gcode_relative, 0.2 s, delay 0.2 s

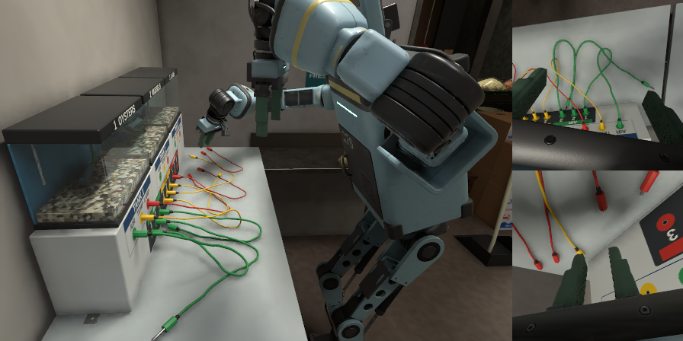R 588 -303 123, 36 -33 -87, 66 75 -1, 26. L 402 257 373, -1 0 -100, 34 94 0, 110. Base. Camera 478 856 545, -8 -90 -42, -100 7 3

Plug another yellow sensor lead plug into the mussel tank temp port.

T1 G91 G1 X-2.2 Y-27.3 Z-6.9 A0.3 B0.0 C-3.6 S26.5
